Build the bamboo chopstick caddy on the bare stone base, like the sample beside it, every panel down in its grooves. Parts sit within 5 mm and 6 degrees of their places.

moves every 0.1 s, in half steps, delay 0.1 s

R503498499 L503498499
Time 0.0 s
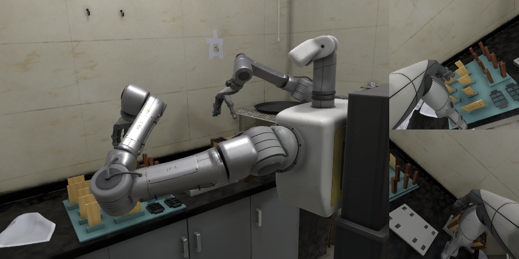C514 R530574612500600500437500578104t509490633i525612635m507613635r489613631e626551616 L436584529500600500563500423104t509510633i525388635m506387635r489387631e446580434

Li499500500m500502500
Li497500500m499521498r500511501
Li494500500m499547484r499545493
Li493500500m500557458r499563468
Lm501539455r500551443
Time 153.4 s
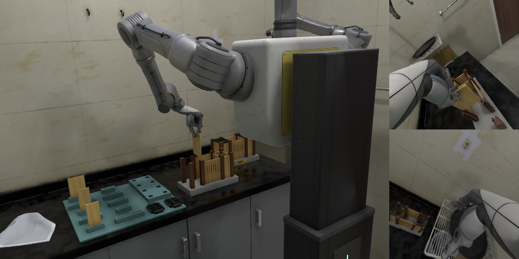C514 R592525667500600500461500592104t509490633i525612635m507613635r489613631e669499594 L496591599506600503414506449000t517457634i518443635m507452568r489454560e452479530

Lt502473488
Lt502473488
L495498496t502473488
L496498494t502473488
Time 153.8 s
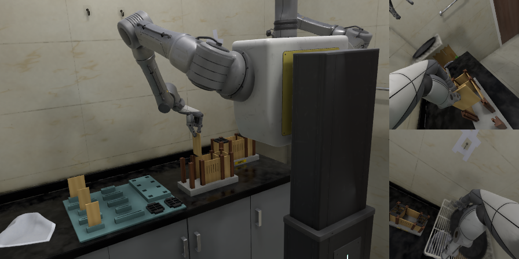C514 R593525667500600500461500592104t509490633i525612635m507613635r489613631e669499594 L496591599506600503414507449000t517457634i518443635m507452568r489454560e452479530

Lt502473488
Lt502473488
L499498497t502473488
Lt502473488
L499500497t502473488
L499506497499498502500t502473488
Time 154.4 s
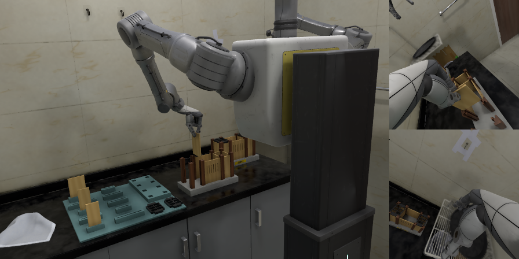C514 R593525667500600500461500592104t509490633i525612635m507613635r489613631e669499594 L496591599506600503414507449000t517457634i518443635m507452568r489454560e452479530

L499512497t502473488
L499514496t501473488
L501516496t501473488
L499520496t501473488
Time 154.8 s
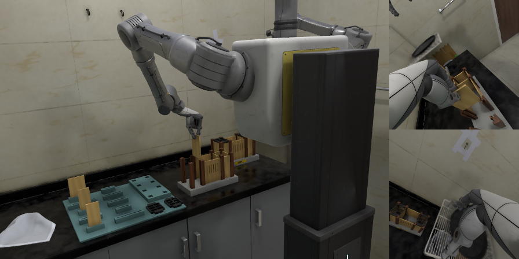C514 R593525667500600500461500592104t509490633i525612635m507613635r489613631e669499594 L496595599505600503415506448000t517457634i518443635m507452568r489454560e451481530

L499516497t501473488
L499508496t501473488
Lt501473488
Lt501473488
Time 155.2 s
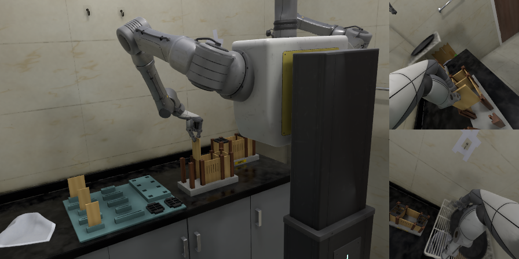C514 R592525667500600500461500592104t509490633i525612635m507613635r489613631e669499594 L496597599505600503415506448000t517457634i518443635m507452568r489454560e451484531

Lt501473488
L499508497t501473488i505528486
L499526497t501473488
L501548498t501473488
L501566498t501473488
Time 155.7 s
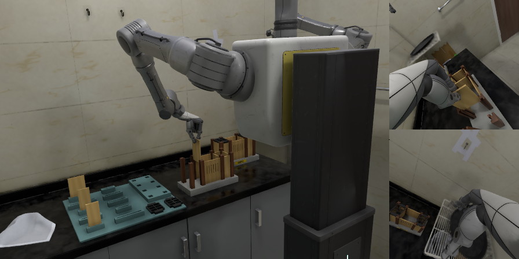C514 R593525667500600500461500592104t509490633i525612635m507613635r489613631e669499594 L496600599505600503415505448000t517457634i518443636m507452567r489454560e450486531

L501576496t501473488
L499578496t501473488
L499570496t501473488
L501554496t501473488
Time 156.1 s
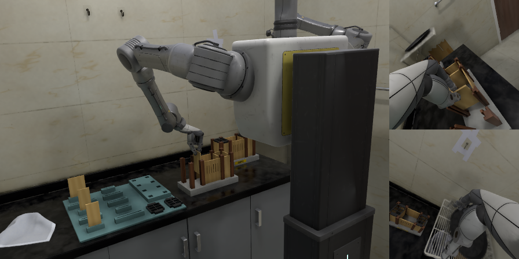C514 R592525667500600500461500592104t509490633i525612635m507613635r489613631e669499594 L496615599505600502415505448000t517457634i519443636m507452567r489454560e449501533

L501536496t501473488
L499520497t501473488
L499510496t501473488
Lt502473488
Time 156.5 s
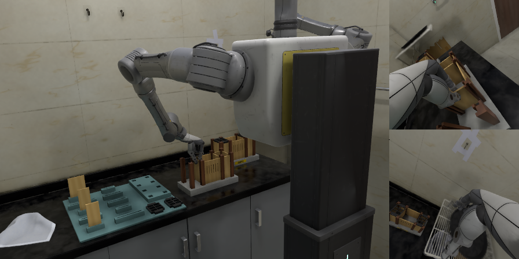C514 R593525667500600500461500592104t509490633i525612635m507613635r489613631e669499594 L496624599505600503415506448000t517457634i519443636m507452567r489454560e448509534

Lt502473488
Lt502473488
Lt502473488
Lt501486495i502515494
L499500497t500501500i500501500
Li500499500
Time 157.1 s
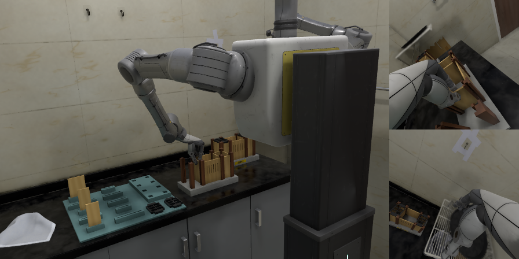C514 R593525667500600500461500592104t509490633i525612635m507613635r489613631e669499594 L496625599505600503415506448000t517458634i519442636m507452567r489454560e448510534

hold
Lt500500499i500500499
L501498498t500501500i500499500
L501494498t499504500i499495500m500500501r500500501
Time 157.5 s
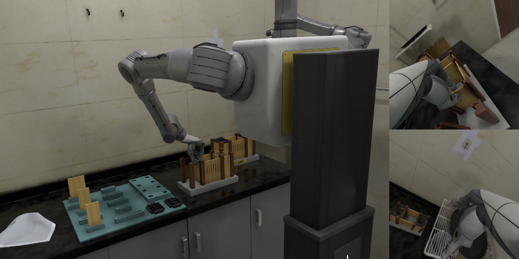C514 R592525667500600500461500592104t509490633i525612635m507613635r489613631e669499594 L496625599505600503415506448000t517460634i518441636m507452567r489454560e448510534

L499492497t499507500i499492499m500500502r500502505
L499482496t499505500i499494499m500501508r500503507
L499466496t500502500i499497500m500501505r500503507
L494452492500498500500m500501507r500501506
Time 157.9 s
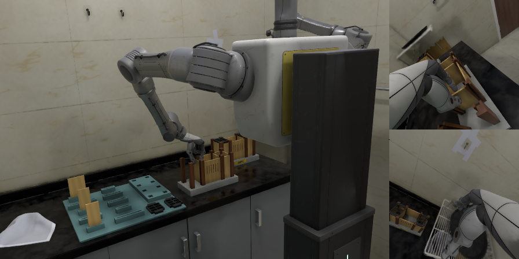C514 R592525667500600500461500592104t509490633i525612635m507613635r489613631e669499594 L496622599505600503415506448006t516465634i518434635m507453573r489456566e448508533

L484450484500496500500m500500506
L464460464500488500500
L436476442500478500500r500500501
L414490424498470499500m500500501
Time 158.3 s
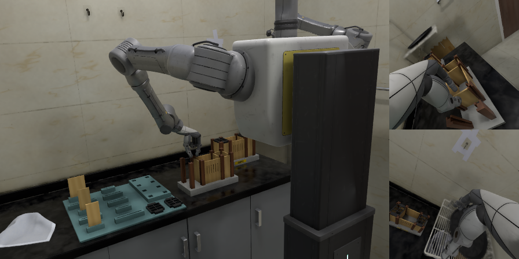C514 R593525667500600500461500592104t509490633i525612635m507613635r489613631e669499594 L491613594504600503418505443005t516465634i517434635m507453579r489457570e443501528

L407498415498464499500
L406502412497458501500
L405506414499454502500
L407508415499452502500
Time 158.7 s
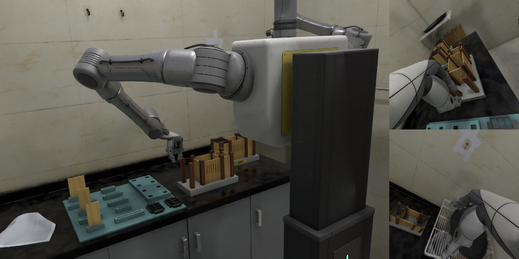C514 R592525667500600500461500592104t509490633i525612635m507613635r489613631e669499594 L471613576503600503438504422005t516465634i517434635m507453580r489457571e422508500

L405508414497450501500
L404508416498450499500
L402510415498448499500
L403512413499448502500
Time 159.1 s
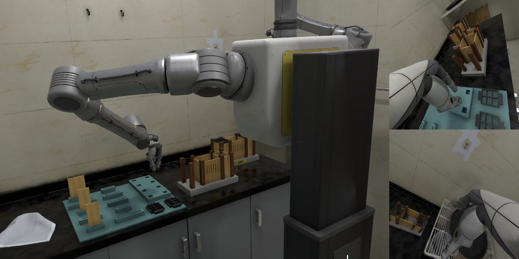C514 R592525667500600500461500592104t509490633i525612635m507613635r489613631e669500594 L448615556501600502475502403005t516465634i517434635m507453580r489457571e413521460

L404512416499448502500
L406510417498448499500
L404510416498448499500
L404510416498452499500e514490431
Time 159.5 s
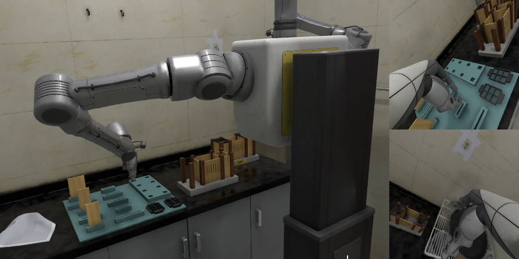C514 R592525667500600500461500592104t509490633i525612635m507613635r489613631e669500594 L427617538500600501513501401005t516465634i517434635m507453580r489457571e415522437

L404510416497456501500e513480439
L406510417499460502500e513482450
Re494504506 L412510418499464502500
L422506431500470500500
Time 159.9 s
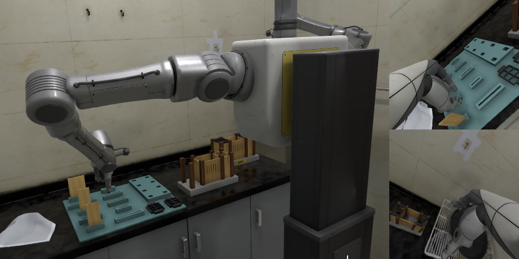C514 R592525667500600500461500592104t509490633i525612635m507613635r489613631e669500594 L409619522500600500539500408005t516465634i517434635m507453580r489457571e418519428

L444506449498480499500
L464500469497488501500
hold
hold
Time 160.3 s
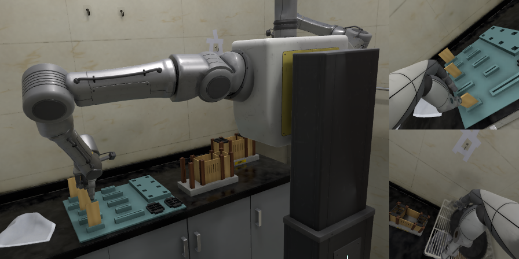C514 R592525667500600500461500592104t509490633i525612635m507613635r489613631e669500594 L399620513500600499551499414005t516465634i517434635m507453580r489457571e420516422

hold
L501500498
hold
L501498498
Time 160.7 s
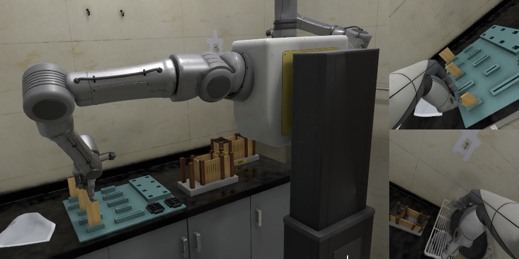C514 R592525667500600500461500592104t509490633i525612635m507613635r489613631e669500594 L399620513500600499551499414005t516465634i517434635m507453580r489457571e420516422

hold
L503498499
L504498501
L504498501
hold
